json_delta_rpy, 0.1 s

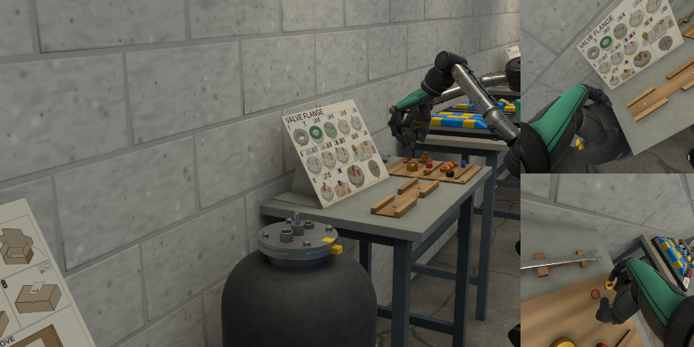R 684 -130 47, 0 0 -100, 80 -60 0, 22, tips 17 21 106, 17 72 107, 6 43 74, -9 40 65, -21 39 60. L 339 399 231, 0 -1 -100, -99 -17 1, 44, tips 15 -17 125, 24 -76 125, 6 -77 125, -10 -40 66, -22 -39 60. Base. Camera -536 1810 567, 70 -67 -26, -70 -71 -3

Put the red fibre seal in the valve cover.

{"right": {"position": {"x": 0.4, "y": -0.1, "z": -9.2}}}
